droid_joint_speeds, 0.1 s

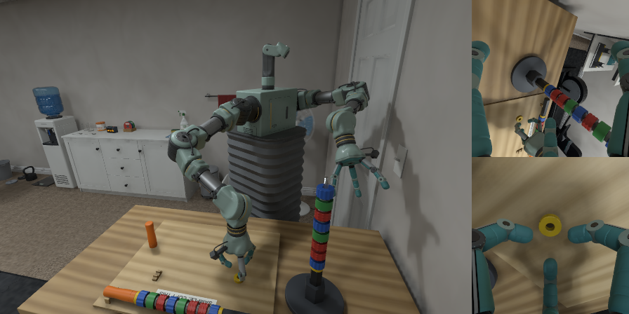R joints 58 76 -87 87 -117 73 20, 381 -533 56, 0 0 -100, -88 48 0, 45, tips 0 -30 133, 26 15 133, -26 15 133. L joints 101 -8 -108 76 87 -59 -72, 583 -202 296, 52 -36 -78, 84 2 55, 142, tips 0 82 147, 71 -41 147, -71 -41 147. Torso joints 508. Base. Camera 841 -910 671, -72 60 -35, 65 76 -4

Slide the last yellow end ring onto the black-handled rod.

[-0.12, -0.08, -0.03, -0.13, 0.06, -0.18, 0.02, 0.68, 0.000, 0.000, 0.000, 0.000, 0.000, 0.000, 0.000, 0.000, 0.000, 0.00, 0.00, 0.00, 0.00, 0.00, 0.00, 0.00, 0.00, 0.000, 0.000, 0.000, 0.000, 0.000, 0.000, 0.000, 0.000, 0.000, 0.000, 0.000, 0.000, 0.00]
